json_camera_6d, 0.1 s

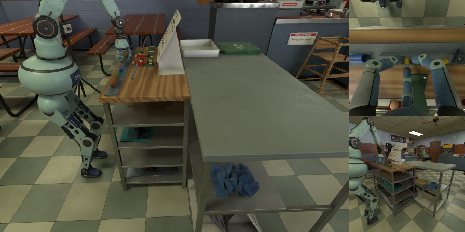R -363 -402 1414, 0 82 57, 47 -50 73, 26, tips 0 -21 146, 18 10 146, -18 10 146. Base. Camera 1332, 0 -83 -56
{"arm": {"position": [-0.363, -0.402, 1.414], "rotation": [-0.881, -0.271, 0.388, 0.473, -0.497, 0.728], "gripper": 0.026, "thumb": [0.000, -0.021, 0.146], "index": [0.018, 0.010, 0.146], "middle": [-0.018, 0.010, 0.146]}, "base": [0.000, 0.000, 0.000]}

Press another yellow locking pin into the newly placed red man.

{"arm": {"position": [-0.363, -0.398, 1.416], "rotation": [-0.881, -0.270, 0.389, 0.473, -0.498, 0.726], "gripper": 0.026, "thumb": [0.000, -0.021, 0.146], "index": [0.018, 0.010, 0.146], "middle": [-0.019, 0.011, 0.146]}, "base": [0.000, 0.000, 0.000]}
